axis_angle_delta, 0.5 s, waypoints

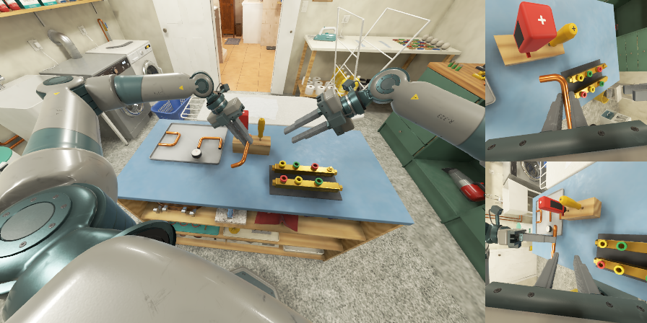R 581 96 260, -18 68 -71, 18 -68 -71, 36. L 554 250 185, 17 -55 -82, 23 -78 58, 15. Base. Head 28 49. Camera 124 39 621, 57 31 -76, 48 -88 0

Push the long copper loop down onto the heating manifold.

right position: -1.0 3.8 -3.9; rotation: 0.50 -0.67 -0.55 0.1
left position: 4.1 -9.6 3.1; rotation: -0.96 -0.23 -0.18 9.6; gripper: 0.0
base: 0.0 0.0 0.0
